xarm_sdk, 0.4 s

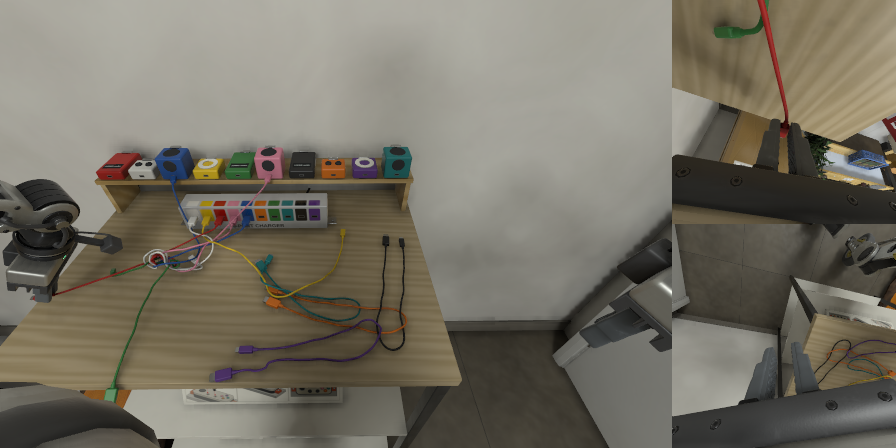R 392 -167 194, 11 14 -98, -78 63 0, 19. L 180 641 56, -29 40 -87, -81 -59 0, 11. Base. Head 25 42. Camera 116 35 503, 67 31 -67, 42 -91 0
right.set_servo_cartesian([392.3, -167.2, 193.7, 179.9, 10.2, -128.8])
right.set_gripper_position(145)
left.set_servo_cartesian([180.0, 640.7, 56.3, -179.8, 30.0, -53.5])
left.set_gripper_position(83)
base.move(0.0, 0.0, 0.0)
head.move(24.9, 42.1)

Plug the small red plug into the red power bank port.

right.set_servo_cartesian([392.1, -167.1, 193.9, 180.0, 10.2, -128.8])
left.set_servo_cartesian([169.9, 646.7, 56.9, -180.3, 30.1, -53.3])
left.set_gripper_position(0)
